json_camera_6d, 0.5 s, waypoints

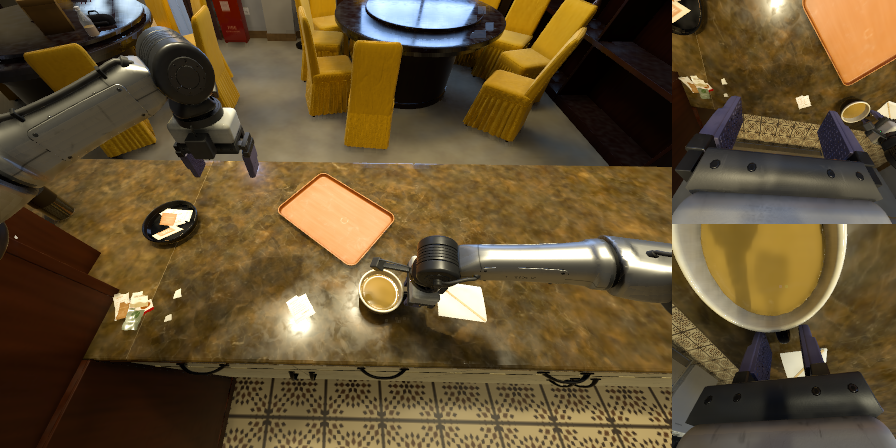R 184 166 591, 0 57 83, 14 -82 56, 36. L -210 -110 468, 0 56 83, 100 1 0, 94. Base. Camera 648, 0 -56 -83
{"right": {"position": [0.184, 0.166, 0.591], "rotation": [-0.990, -0.119, 0.081, 0.144, -0.816, 0.559], "gripper": 0.036}, "left": {"position": [-0.210, -0.110, 0.468], "rotation": [0.007, -0.827, 0.563, 1.000, 0.006, -0.004], "gripper": 0.094}, "base": [0.000, 0.000, 0.000]}

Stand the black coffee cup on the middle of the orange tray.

{"right": {"position": [0.183, 0.189, 0.624], "rotation": [-0.991, -0.113, 0.076, 0.136, -0.818, 0.559], "gripper": 0.036}, "left": {"position": [-0.210, -0.110, 0.468], "rotation": [0.007, -0.827, 0.563, 1.000, 0.006, -0.004], "gripper": 0.094}, "base": [0.000, 0.000, 0.000]}
